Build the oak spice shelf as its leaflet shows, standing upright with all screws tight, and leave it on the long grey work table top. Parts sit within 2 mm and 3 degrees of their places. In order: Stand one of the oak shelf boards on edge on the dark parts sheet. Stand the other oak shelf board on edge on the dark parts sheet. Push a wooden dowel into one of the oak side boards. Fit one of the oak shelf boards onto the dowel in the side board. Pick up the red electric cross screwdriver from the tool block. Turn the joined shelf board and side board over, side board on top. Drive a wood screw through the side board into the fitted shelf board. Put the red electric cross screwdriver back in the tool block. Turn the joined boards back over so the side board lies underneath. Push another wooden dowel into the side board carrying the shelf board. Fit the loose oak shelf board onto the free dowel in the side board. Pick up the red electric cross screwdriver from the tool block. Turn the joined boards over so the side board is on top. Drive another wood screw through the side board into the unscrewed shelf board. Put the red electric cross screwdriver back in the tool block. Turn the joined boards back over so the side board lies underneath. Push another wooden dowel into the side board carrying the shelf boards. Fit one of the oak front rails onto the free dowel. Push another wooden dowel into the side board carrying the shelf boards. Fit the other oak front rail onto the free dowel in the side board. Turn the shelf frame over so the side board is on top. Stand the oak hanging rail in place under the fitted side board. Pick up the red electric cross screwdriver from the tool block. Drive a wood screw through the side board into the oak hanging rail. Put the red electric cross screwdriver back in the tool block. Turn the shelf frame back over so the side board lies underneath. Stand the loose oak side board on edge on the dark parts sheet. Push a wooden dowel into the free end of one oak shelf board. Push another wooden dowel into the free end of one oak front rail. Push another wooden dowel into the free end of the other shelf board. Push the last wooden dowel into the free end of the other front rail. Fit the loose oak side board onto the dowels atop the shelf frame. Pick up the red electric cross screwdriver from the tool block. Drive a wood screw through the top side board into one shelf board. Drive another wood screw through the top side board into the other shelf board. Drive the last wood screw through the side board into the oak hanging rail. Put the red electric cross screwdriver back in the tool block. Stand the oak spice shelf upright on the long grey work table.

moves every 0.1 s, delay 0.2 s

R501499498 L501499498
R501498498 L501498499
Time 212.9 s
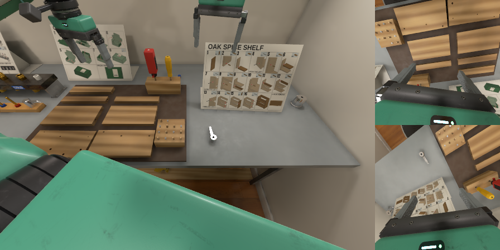C552 R523541362500600500406500533110e587500296 L421553360501600501405501532110e357528299 E519552

R501495499e498497502 L500495499e501495501
R500490499e498492502 L500490498e500490501
R500486498e498488502 L501486498e500486501
R501483498e498485501 L501482498e501483501
R501479498e498482501 L501478499e501479501
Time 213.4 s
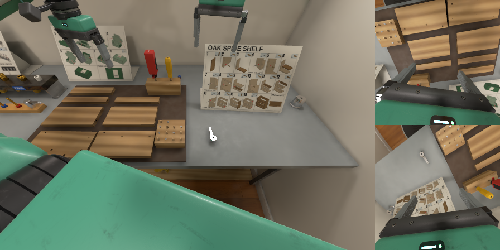C552 R523541362500600500406500533110e587501296 L421554360501600500405501532110e357528299 E519552

R501475498e497479501 L501474499e501476501
R501473498e497479501 L501473498e502475501
R501474499e497480501 L500474498e501477501
R500477499e497480502 L500477498e501478501
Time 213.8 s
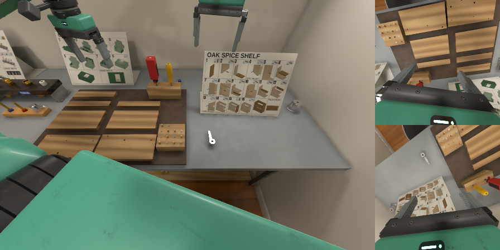C552 R523540362500600500406500533110e587500296 L421553360501600500405501532110e358528299 E519552

R500477498e498480502 L501477499e501477501
R501477498e498480501 L501477499e501477501
R502479498e498481501 L501478498e501479501
R501480498e498482502 L501480498e501480501
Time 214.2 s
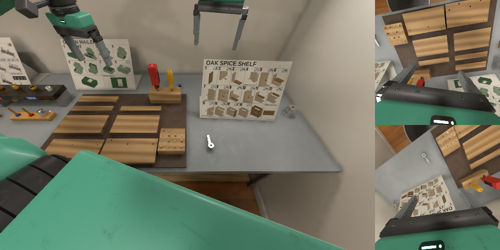C552 R523539362500600500406500533110e586500296 L421552360501600500405501532110e358527299 E519552

R500480498e498482502 L501480498e500480501
R500479498e498481502 L501479498e501478501
R501479498e498481502 L501478498e501478501
R501479498e498481502 L501479498e501479501
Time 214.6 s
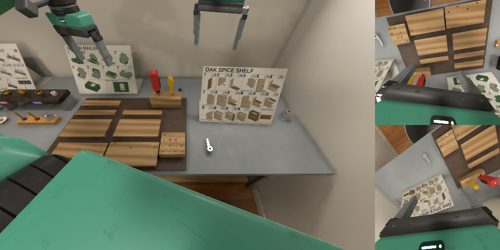C552 R523539362500600500406500533110e586500295 L421552360501600500405501532110e358527299 E519552

R501478498e498481502 L501478498e501479501
R501478499e498481502 L500478499e501478501
R501478499e498480502 L500477499e501477501
R501477498e498479501 L501477498e501477501
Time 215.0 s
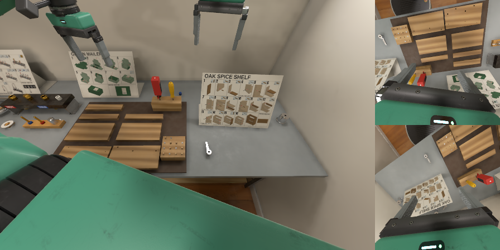C552 R523539362500600500406500533110e587500295 L422552360501600500405501532110e358527299 E519552

R501478498e498480501 L501478498e501478501
R501478498e498481501 L501478498e501478501
R501480498e498481502 L501479498e501479501
R501478498e498480502 L501477498e501478501
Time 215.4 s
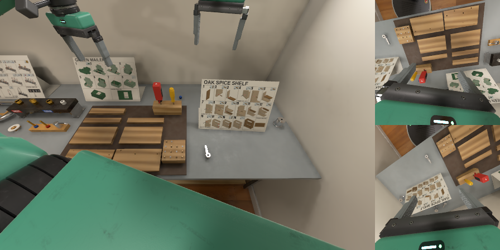C552 R523539362500600500406500533110e587500295 L421552360501600500405501532110e358527299 E519552

R501478498e498480502 L501478498e501478501
R501478498e498480502 L501478498e501477501
R501477498e497480502 L501477498e501477501
R501478498e498481502 L500477499e501478501
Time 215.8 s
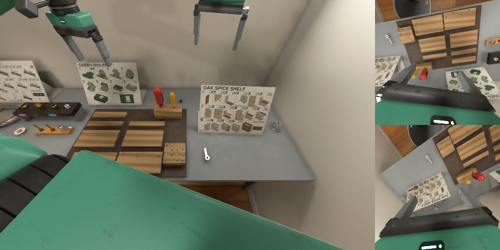C552 R523539362500600500406500533110e587500295 L421552360501600500405501532110e358527299 E519552

R500478498e497481502 L500478499e501478501
R501479498e498481502 L501479498e501478501
R501480498e498481502 L501480498e501479501
R501484498e499483502 L501483498e500481501
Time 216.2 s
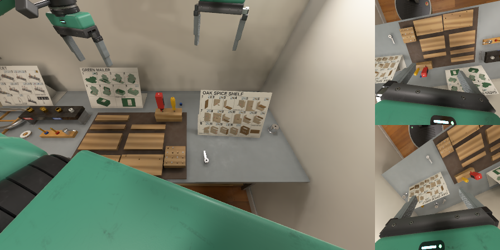C552 R523539362500600500406500533110e587500295 L421552360501600500405501532110e358527299 E519552

R501488498e499487503 L501488498e500485501
R501493498e498493502 L501493498
Re497499502
hold
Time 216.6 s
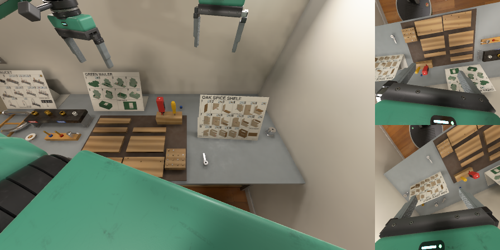C552 R523541362500600500406500533110e587500296 L421553360501600500405501532110e357528299 E519552

hold
R501498498
hold
B500501500
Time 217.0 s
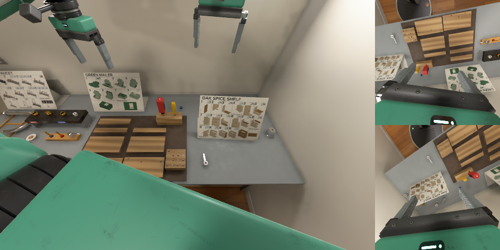C552 R523541362500600500406500533110e587500295 L421554360501600500405501532110e357528298 E519552

L501498498 B499505502
B497512506
B495520510
B493528514
B491535517
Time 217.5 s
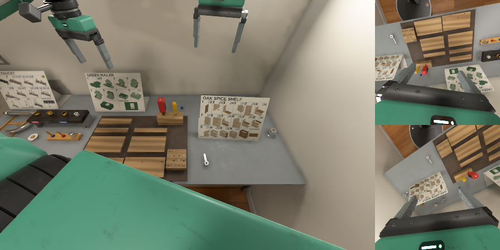C552 R522541362500600500406499533110e585500296 L421553360500600500405500532110e356528298 E519552

B489541520
B488547523
B487552526
B486555527
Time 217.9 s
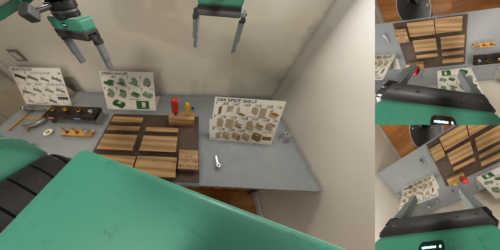C552 R522541362500600500406500533110e586500295 L421553360501600500405501532110e357529298 E519552

B485558529
B484561530
B483563531
B483563531
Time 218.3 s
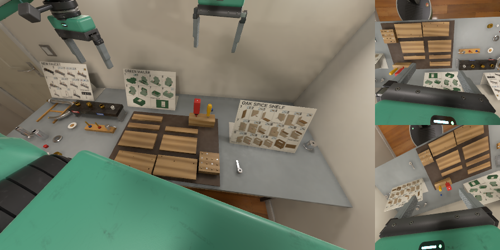C552 R522541362500600500406500533110e586500295 L421554360501600500405501532110e357528298 E519552

B484561531
B485559530
B485557528
B486553526
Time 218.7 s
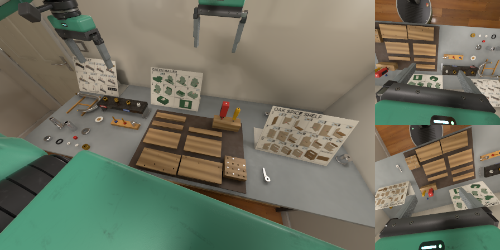C552 R523541362500600500406500533110e588500295 L422554360501600500405501532110e358528298 E519552

B488548524
B490543521
B491537518
B492530515
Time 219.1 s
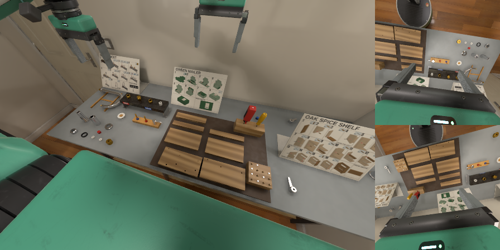C552 R523541362500600500406500533110e588500295 L422554360501600500405501532110e358528298 E519552

B494522511
B496514507
B498507503
hold
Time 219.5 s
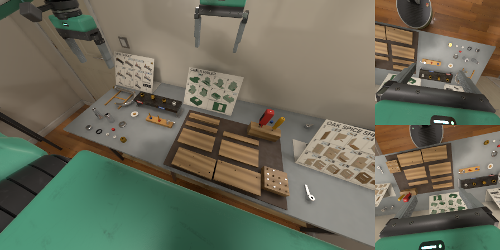C552 R524541362500600500406500533110e589500295 L422554360501600500405501532110e359528298 E519552

hold
hold
hold
hold
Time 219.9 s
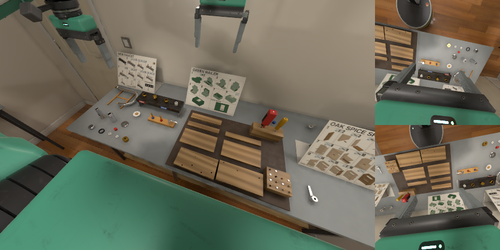C552 R523541362500600500406500533110e588500295 L422553360501600500405500532110e358528299 E519552

hold
hold
hold
hold
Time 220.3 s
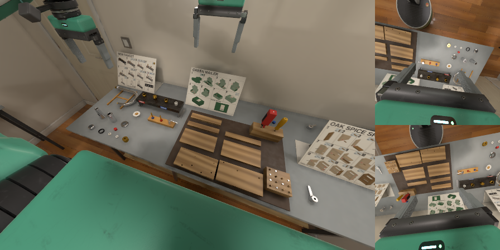C552 R523541362500600500406500533110e587500295 L421554360501600500405501532110e358528298 E519552

hold
E494501
E473506
E442513
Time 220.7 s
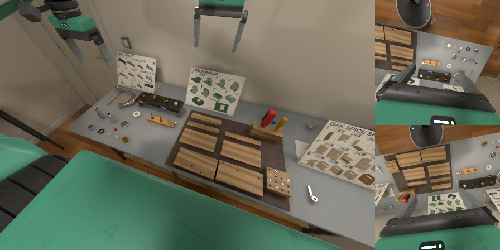C552 R523541362500600500406500533110e587500295 L421553360501600500405501532110e357528298 E519552

E415519
E405521
E417518
E446512
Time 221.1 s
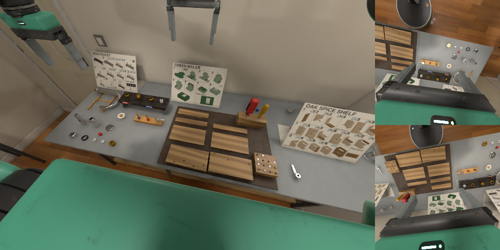C555 R498540364500600500401500515110e574500311 L399553343501600501401501514110e348527271 E508554

hold
hold
hold
hold
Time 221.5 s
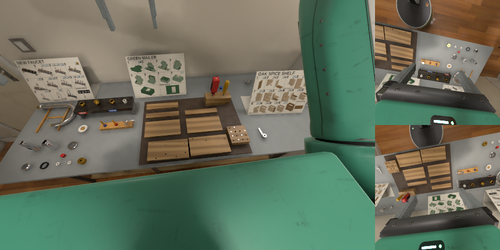C558 R461539359500600500401500486110e549499329 L372552311501600501401501486110e343526227 E492558

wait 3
R501500498500500501500
R498502497499501502500
R495505496497502504500
R491509494496503507500
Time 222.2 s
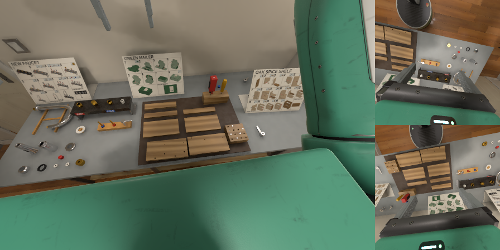C558 R460539359499600500401499485110e548499330 L371552310501600501401501485110e343526225 E491558

R487511492495504509500
R484512490493505511500e502513508
R481513488491506513500e504515509
R478513486489508515500e506519511
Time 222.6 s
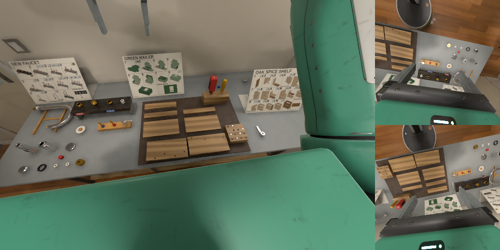C558 R455543357491599495401490489110e549502332 L371552310501600501401501485110e343526225 E491558

R476512484486510517500e507523513
R474510482484511518500e508526513
R473507481481513519500e509529514
R473502480478515519500e510532514
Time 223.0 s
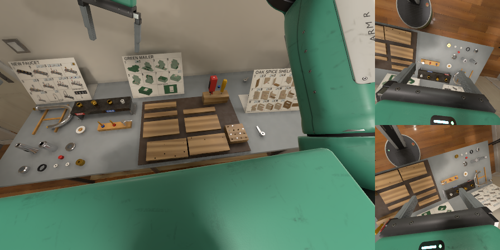C558 R445548351469593482405469504110e552509337 L371552310501600501401501485110e343526225 E491558

R474497482475517520500e513533513
R476493484472519520500
R479488488468520519500
R483484493465521518500
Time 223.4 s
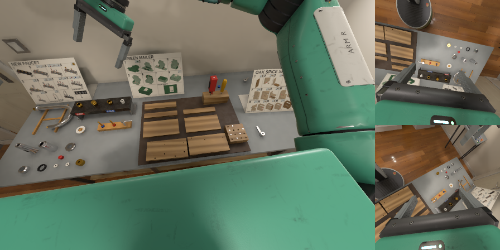C558 R433550344440572466421451536110e557521342 L371552309501600501401501485110e343526225 E491558

R487482500462522518500
R493481507459523517500
R500482516456523516500
R506485524454523515500
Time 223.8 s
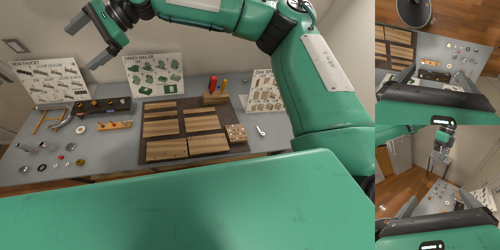C558 R425545341414533462451464579110e564537346 L371552309501600501401501485110e343526225 E491558

R513491531453523514500
R520499536451523514500
R526508540450522514500
R532518542450522513500
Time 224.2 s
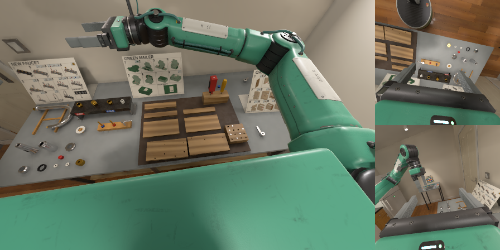C558 R426539351401495486485518597110e572555347 L371552309501600501401501485110e343526225 E491558

R537529542451522512500e519544489
R542539538451523511500
R547547534452523511500
R552555530452524511500e520540482
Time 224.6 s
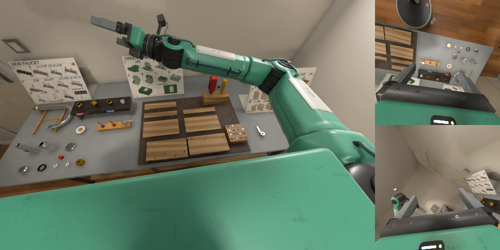C558 R438547369406481529503579561110e581574344 L371552309501600501401501485110e343527225 E491558

R557562527452525511500e521535481
R562566522452527511500e522531480
R567569517451529512500e523528478
R572569512452531513500e524524477
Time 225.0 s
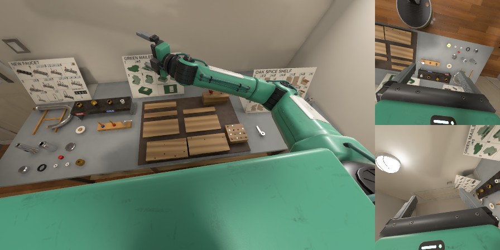C558 R460570383425503566498600493110e591590336 L371551309501600501401501485110e343526225 E491558

R576568505453533513500e525521477
R576565497454534512500e524517478
R573558490458535511500e523513479
R569549485463534509500e521509480
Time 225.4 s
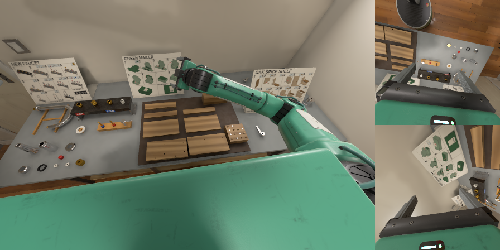C558 R489600388454544577464569438110e602601326 L371552310501600501401501485110e343527225 E491558

R563541480467532507500e519507482
R557533477470530505500e517505484
R550526476474528503500e515503486
R544520477478525502500
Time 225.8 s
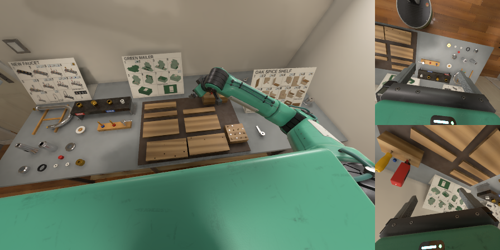C558 R518622383478579558425524439110e612606317 L371552310501600501401501485110e343527225 E491558

R538515478481521501500
R531511480484518501500
R525507483487515500500
R520505486489512499500
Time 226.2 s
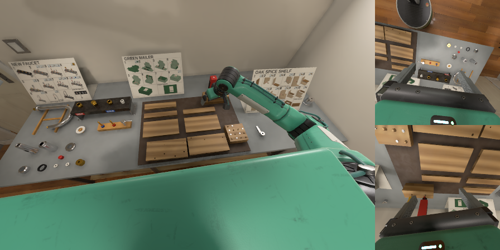C558 R537631373492594533406504466110e619607311 L371552310501600501401501485110e343527225 E491558

R515503489492509499500
R510501493496505500500
R505500496498502500500
hold
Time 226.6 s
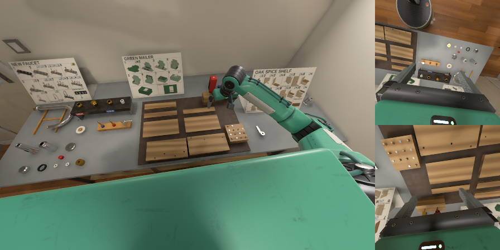C558 R546634367497598519401500484110e622607308 L371552310501600501401501485110e343527226 E491558

hold
hold
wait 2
R501499498
hold
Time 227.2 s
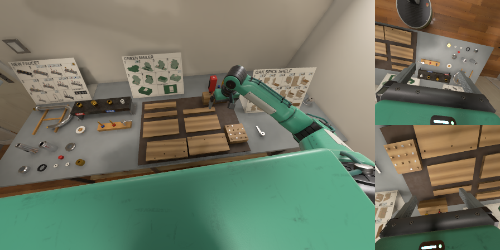C558 R547634366498599517401500485110e622607307 L371552310500600501401501485110e343527226 E491558

hold
R501499499 L502500499500500500470
L507508503501500500500
L513518507e498507509
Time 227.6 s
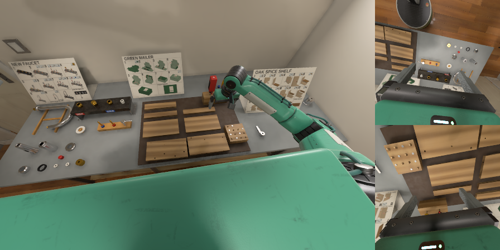C558 R547634366498599517401500485110e622607307 L371552310500600501401501485109e343527226 E491558

L521530513502500501500e497512516
L527540518503500501500e498511520
L530545520503500501500e499508522
L531546520503501500500
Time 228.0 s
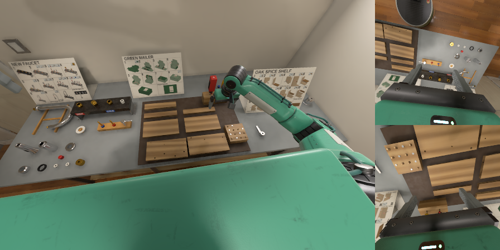C558 R547634366498599517401500485110e622607307 L377562314500600503401500484080e342529229 E491558

L531545520504501500500
L531545520504500500500e503501529
L531545520504500500500
L531546521504500501500
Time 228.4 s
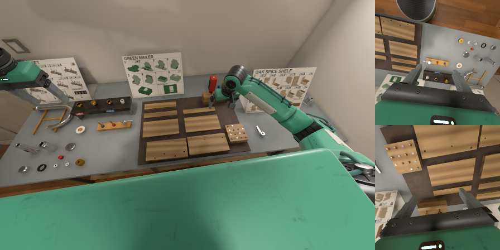C558 R547634366498599517401500485110e622607307 L390581323499600507401500485080e342531238 E491558

L531545521504500501500
L531545520504501500500
L530545520504501500500e515500543
L530545520504500501500e515508544
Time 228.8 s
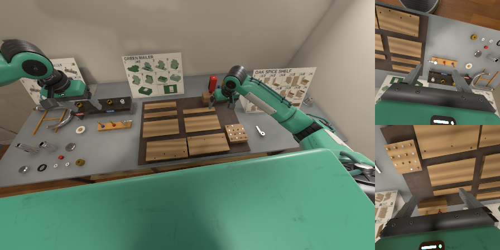C558 R547634366498599517401500485110e622607307 L402601332498599511401500485080e345531253 E491558

L530544520504500501500e516517544
L528543519503500500500
L525538517
L521532514502501500500
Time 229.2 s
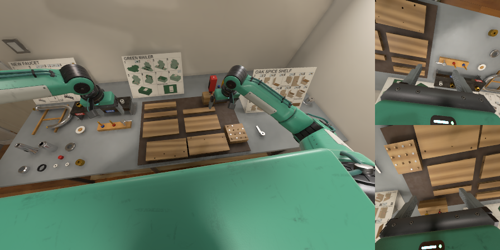C558 R547634365498599517401500485110e622607307 L415620341497599515401499485080e351534271 E491558

L515522509
L510513505
L505505502
L501501500
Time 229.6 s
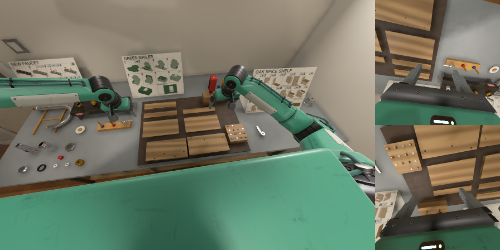C558 R547634365498599517401500485110e622607307 L423633346497599517401500486080e357540284 E491558

hold
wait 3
L500498498
hold
hold
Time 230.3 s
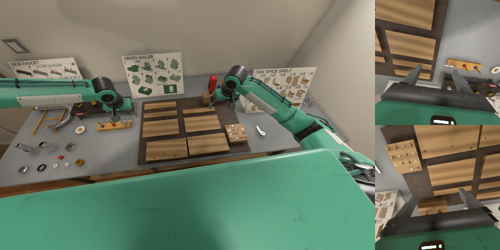C558 R547634365498599517401500485110e622607307 L423634347497599517401500486080e358541285 E491558

hold
R502510500499503504470 L511503500500499498500
R504522501497505508500 L525507503500497496500e513504518
R508537502494508513500 L541511506499496495500e522508529
R510548503492511517500 L554515508499496493500e529513535
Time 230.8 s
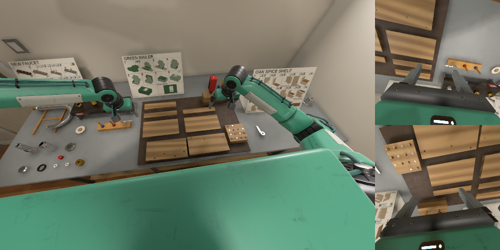C558 R547635366496599516401498487099e623607306 L425634347498599517401501485080e359541286 E491558

R509554502491513519500 L559517508499496492500e532518535
R506551501491512517500 L559517508499495492500e533518533
R502538500494507511500 L558517508499495491500e535521531
R500524499498503505500 L558517508499495491500e534522528
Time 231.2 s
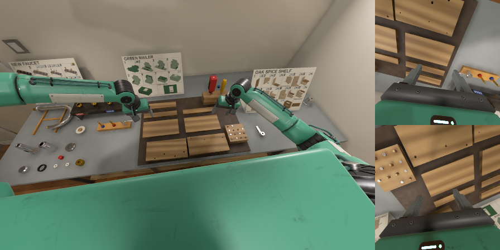C558 R550655367475597507403475503080e626614295 L445640351507599515403510479080e369546299 E491558

R499514498 L557517508499495491500e536524525
R499508499 L558516508499495491500e536526522
L559516509499495491500e538527520
R500501498 L558518508499495492500e540527518
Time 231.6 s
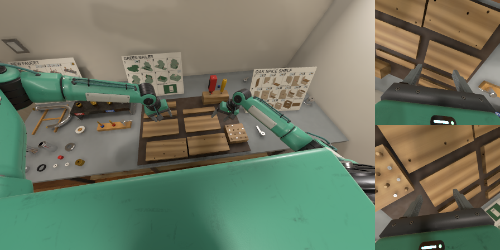C558 R550667367466594504407465511080e625618290 L470648354517598513406521471080e384555312 E491558

L557516508500496492500e542526516
L553517508500497493500e539525512
L534523505500498496500e530524507
L514528502e519522502
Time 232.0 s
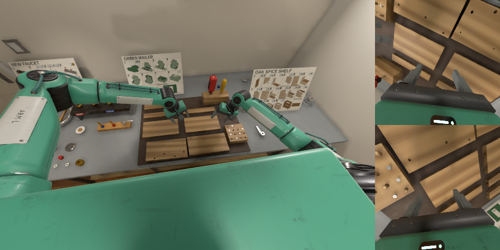C558 R550669367466594504407465511080e625618290 L495656359528595513412531464080e401566319 E491558

L501525500
L498516499501500499500
L498507498
R499499499
